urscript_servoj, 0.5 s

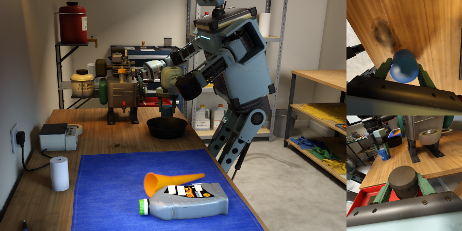R joints 53 53 -52 75 -43 69 -102, 467 -255 845, 0 94 -35, 100 0 0, 64. L joints 74 21 -83 111 57 -96 146, 350 36 819, -1 0 -100, 86 -51 -1, 64. Torso joints 460. Base. Camera 684 1890 1353, -19 -94 -29, -98 19 2
servoj([0.9316, 0.9211, -0.9113, 1.3124, -0.7551, 1.2113, -1.7805]) # right
rq_move(108) # right
servoj([1.2943, 0.3588, -1.4491, 1.9366, 0.9959, -1.6700, 2.5427]) # left
rq_move(106) # left
set_torso([0.460])
set_base([0.000, 0.000, 0.0000])

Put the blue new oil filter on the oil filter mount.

servoj([0.9142, 0.8894, -0.9132, 1.2576, -0.7610, 1.2220, -1.8256]) # right
rq_move(140) # right
rq_move(129) # left
